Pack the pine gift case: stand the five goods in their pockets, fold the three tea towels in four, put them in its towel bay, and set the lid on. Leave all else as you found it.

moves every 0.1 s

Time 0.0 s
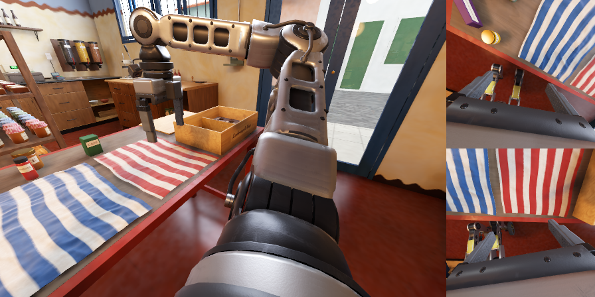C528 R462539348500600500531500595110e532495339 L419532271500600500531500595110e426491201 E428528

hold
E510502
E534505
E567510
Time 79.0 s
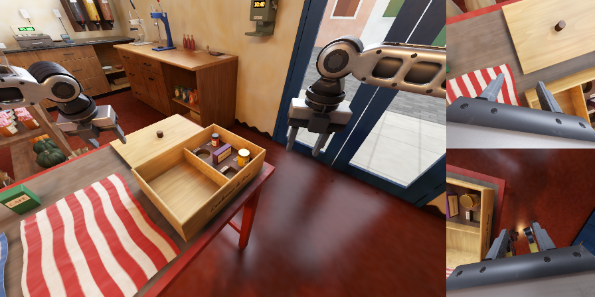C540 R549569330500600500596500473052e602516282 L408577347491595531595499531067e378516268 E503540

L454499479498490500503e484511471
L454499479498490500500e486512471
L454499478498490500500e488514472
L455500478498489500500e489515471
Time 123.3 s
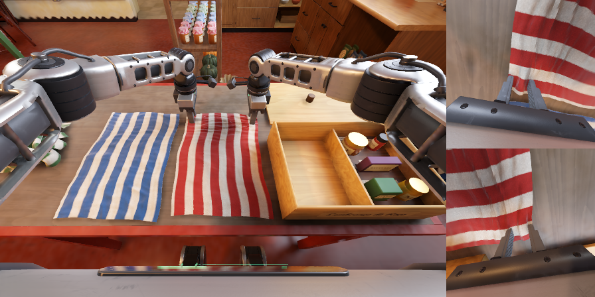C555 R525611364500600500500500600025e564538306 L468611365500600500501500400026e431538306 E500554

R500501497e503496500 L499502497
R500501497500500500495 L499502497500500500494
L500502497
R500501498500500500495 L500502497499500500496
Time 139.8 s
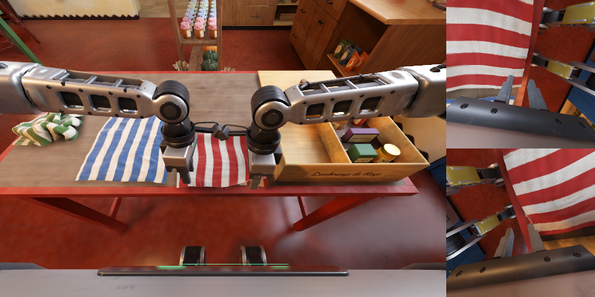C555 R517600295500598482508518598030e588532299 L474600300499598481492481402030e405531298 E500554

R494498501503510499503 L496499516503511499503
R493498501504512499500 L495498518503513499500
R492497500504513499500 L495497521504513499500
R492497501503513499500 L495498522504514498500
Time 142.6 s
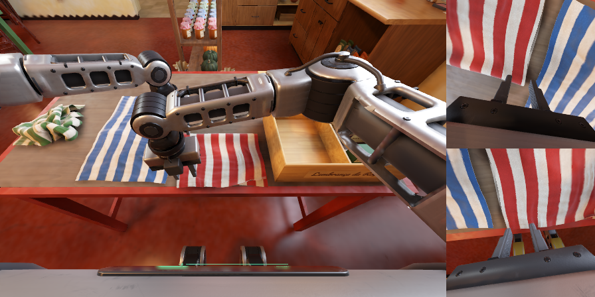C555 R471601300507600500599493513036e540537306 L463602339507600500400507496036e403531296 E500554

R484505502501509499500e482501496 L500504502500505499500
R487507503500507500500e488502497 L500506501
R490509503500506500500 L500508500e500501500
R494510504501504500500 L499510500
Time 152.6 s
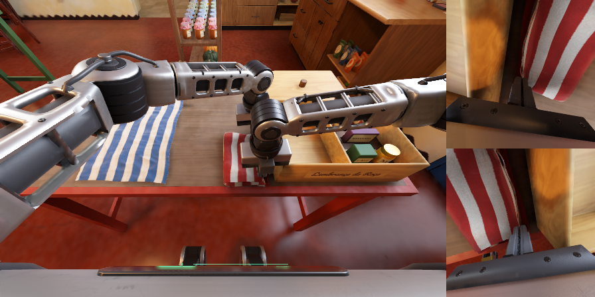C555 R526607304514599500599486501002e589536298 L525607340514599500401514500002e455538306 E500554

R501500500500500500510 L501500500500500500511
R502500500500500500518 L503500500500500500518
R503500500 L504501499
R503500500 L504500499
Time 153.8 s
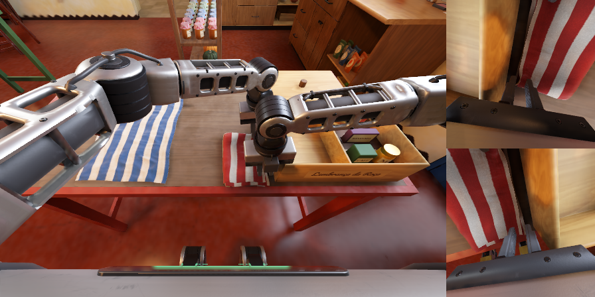C555 R528604304514599500599486501020e590535297 L527604339514599500401514500020e457537305 E500554

R498485500e500488502 L498485500
R498483501e499488502 L497482500500499500500
R498481502500498500500 L495480500500498500500
R499481502500496500500 L492481501500496500500
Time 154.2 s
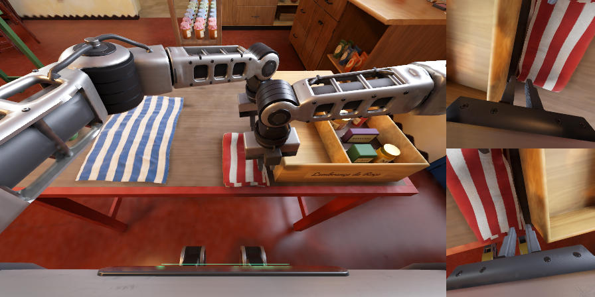C555 R527597305514599501599486503020e590530298 L525596339514599500401514497020e454533306 E500554

R500483504499495500500 L488483501500494501500
R501485506499493501500 L486486500499492501503
R502488508499491501500 L483488501499490501500
R502491508499489501503 L479491501499488501500e480491502
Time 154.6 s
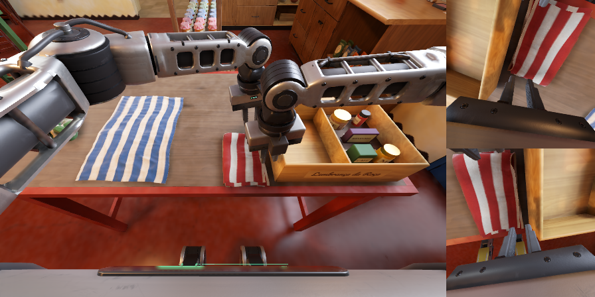C555 R527590307512599501598488515020e591527298 L518590340513599501402513484023e448529308 E500554

R503493509500488501500 L477493501499486501500e478489501
R504494510499488501500 L476494500499485501500
R503495510499487501500 L476494500498485501500
R503495510499487501500 L476495501498485502500
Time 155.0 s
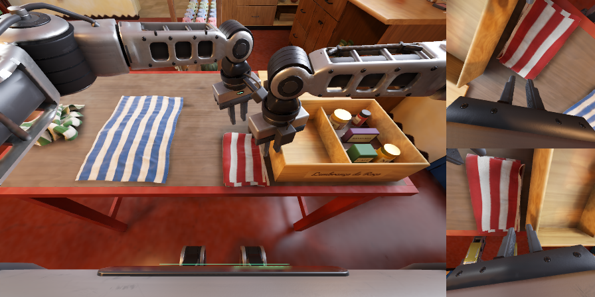C555 R529588312510599502594490534023e593525296 L508588340511599502408511462023e438525308 E500554

R503494510499487501500 L476495501499485502503
R504494511499487502503 L476495500499485501500
R504495511500487502500 L475495501499485501500
R503495510500487501500 L476494501499486502500
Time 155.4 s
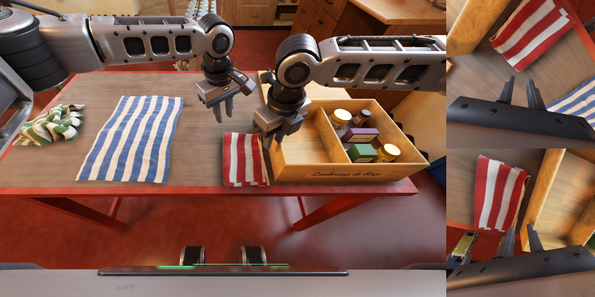C555 R530585316508600502585492552026e595525295 L497585340508600503419508442026e429524307 E500554

R503494510499487501500 L476494501498486502500
R503494510499487501500 L476495501498485501500e481494495
R503495510499487501500 L475495500499485501503e482491495
R503495510499487501503 L475494500499485501500e481494494
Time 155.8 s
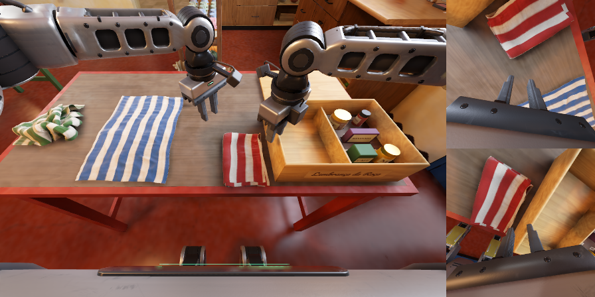C555 R532583321505600502573495568026e596524294 L486583340506600503434506425029e421521305 E500554

R504494510499487501500 L476494500499485502500e483496494
R504494510499487501500e502494498 L476494501499485502500e484495494
R503494509499487501500 L476495501499485501500
R503495509500487501500 L476495500498485501500
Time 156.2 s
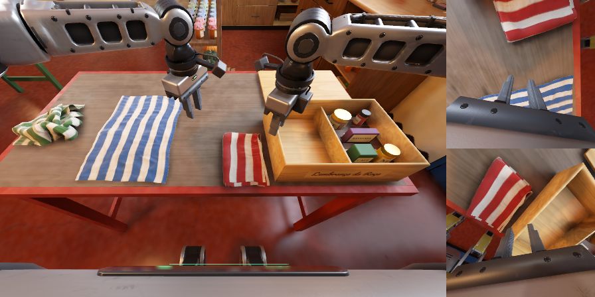C555 R533580325503600501558497581029e597522294 L476580341503600502453504412029e414519302 E500554

R503495510500487502500 L476495500498486501503
R503495510499488502503 L477494501499486501500
R503495509499489501500 L478495501499487502500
R503495508499489501500 L480496500499488502500
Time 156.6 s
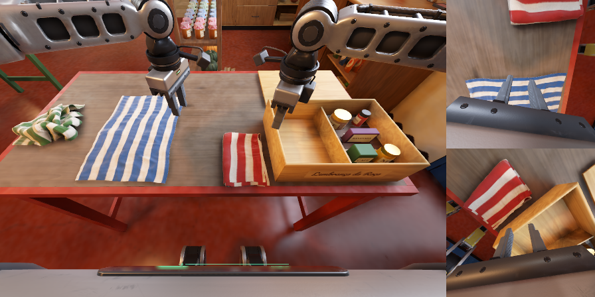C555 R535578329501600501543499590032e597522294 L466578341501600501472501404032e407518299 E500554

R502496506500491501500 L485497500499490501500
R502497505500494500500 L488497500500493500500
R502498504500496500500 L491498500500495500500
R501499502500497500500 L494499500500497501500
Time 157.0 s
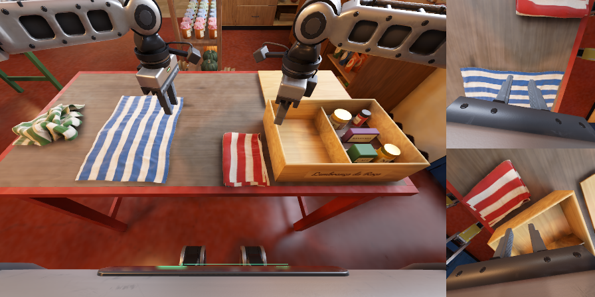C555 R535577331500600500534500594032e597521294 L461577341501600500482501402032e404518297 E500554

L498499500499498501500
hold
L500500500500500500500
hold
hold
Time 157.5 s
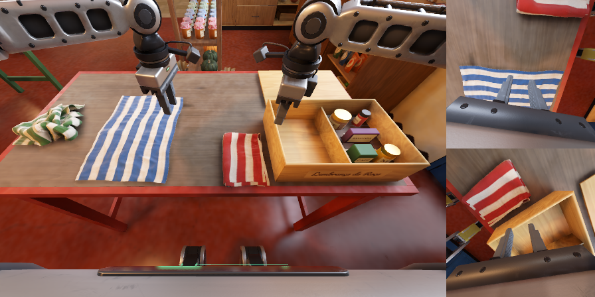C555 R535577331500600500534500594032e597521294 L460577341500600500483500401032e404517297 E500554

B500500504
B500500510
B500500517
B500500524
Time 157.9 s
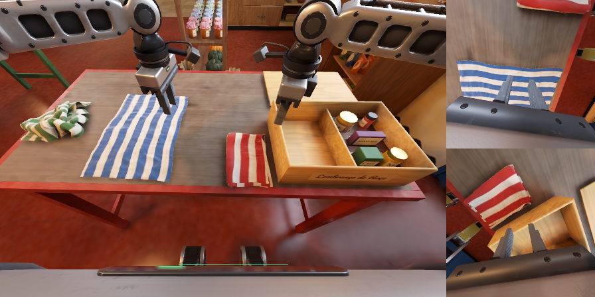C555 R535577331500600500534500594032e597521294 L460577341500600500483500401032e403517297 E500554

R499500500 B500500530
B500500537
L499500500 B500500543
R499500501 B500500549
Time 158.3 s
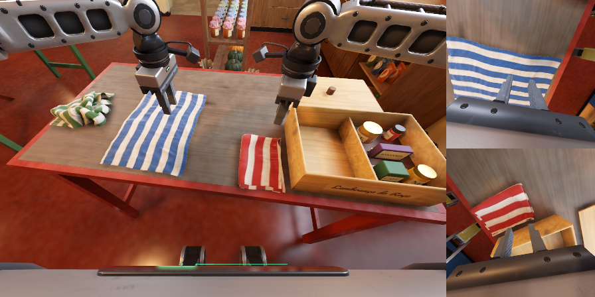C555 R535577331500600500534500594032e598521292 L460577341500600500483500401032e405517298 E500554

B500500555
B500500560
R500500500500499500500 B500500564
B500500569
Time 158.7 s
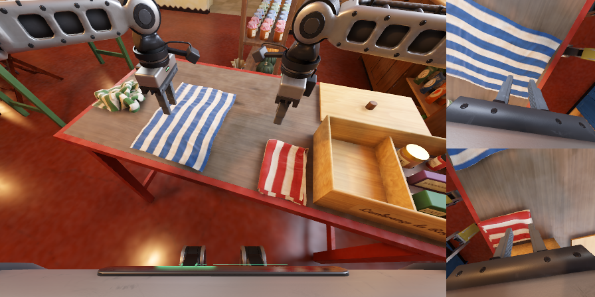C555 R535577331500600500533500594032e599521291 L460577341500600500483500401032e405517299 E500554

L499500500 B500500573
B500500576
B500500578
B500500581
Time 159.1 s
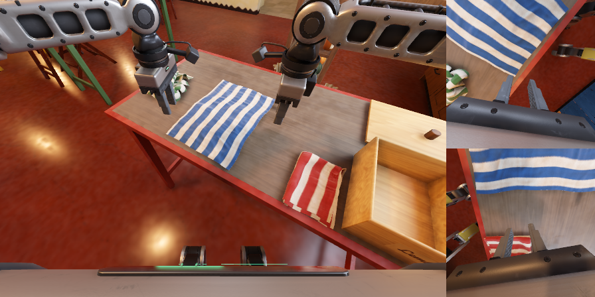C555 R535577331500600500533500594032e599521291 L460577341500600500483500401032e405517299 E500554

R499500500 B500500582
B500500583
B500500583
B500500584
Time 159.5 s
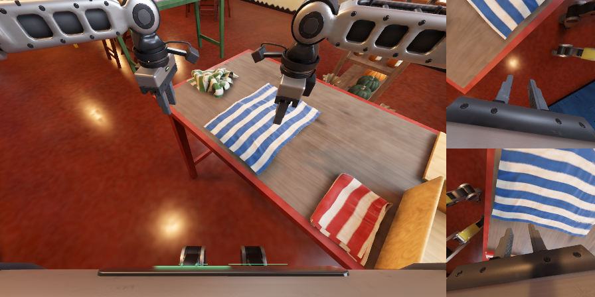C555 R535577331500600500533500594032e599521291 L460577341500600500483500401032e406517299 E500554

B500500583
B500500581
B500500579
B500500576
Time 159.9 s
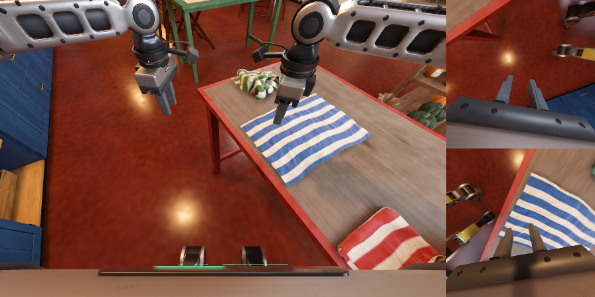C555 R535577331500600500533500594032e597521294 L460577341500600500483500401032e403517296 E500554

B500500573
B500500570
B500500566
R501500499 B500500561
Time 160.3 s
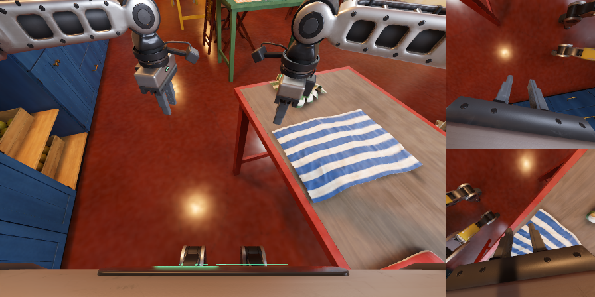C555 R535577331500600500533500594032e597521294 L460577341500600500483500401032e403517296 E500554

B500500556
L501500500 B500500551
B500500545
B500500539
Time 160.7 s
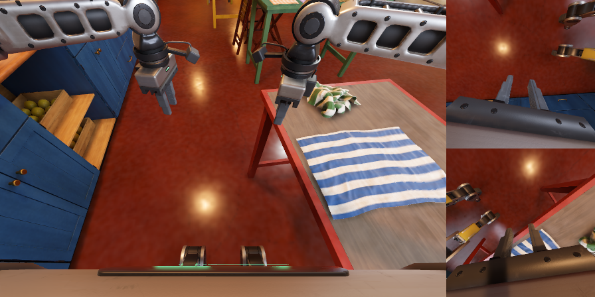C555 R535577331500600500533500594032e597521294 L460577341500600500483500401032e403517296 E500554

B500500532
B500500525
R501500500 L501500500 B500500519
B500500512
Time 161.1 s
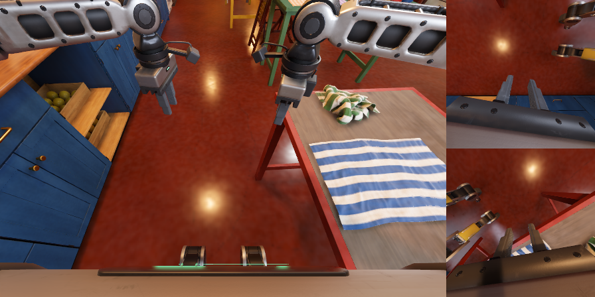C555 R535577331500600500533500594032e597521293 L460577341500600500483500401032e404517297 E500554

R501500500500501500500 L501500500
B506500501
B518500500
B533500500
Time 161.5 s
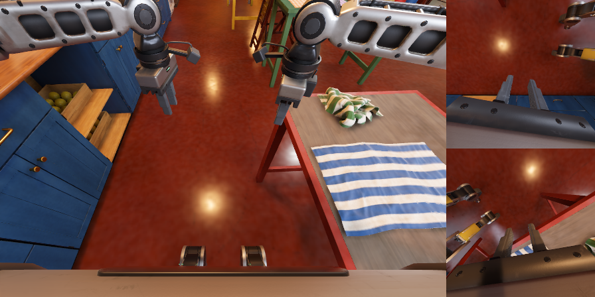C554 R535576331500600501534499594032e597522293 L460576341500600500483500401032e404518295 E500554

B545500500
B553500500
B559500500
B561500500
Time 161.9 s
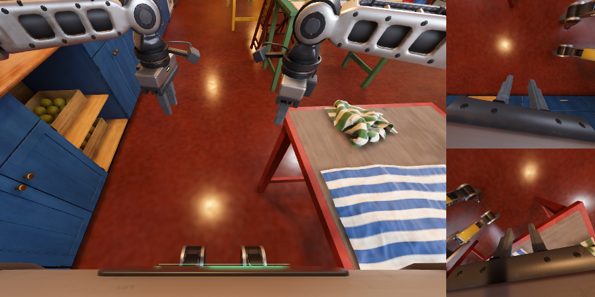C555 R535577331500600500534500594032e597521290 L460577341500600500483500401032e404517293 E500554

B560500501
B555500501
B547500500
B536500500
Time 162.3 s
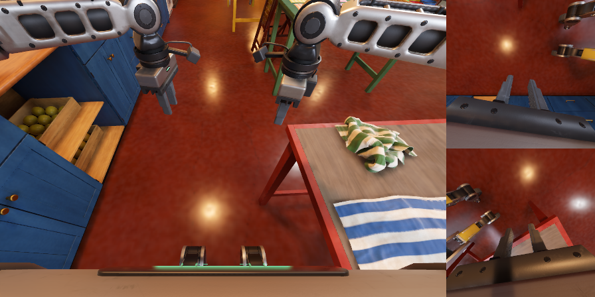C555 R535577331500600500534500594032e597521291 L460577341500600500483500401032e404517294 E500554

B523500500
B510500500
B501500497
B500500491
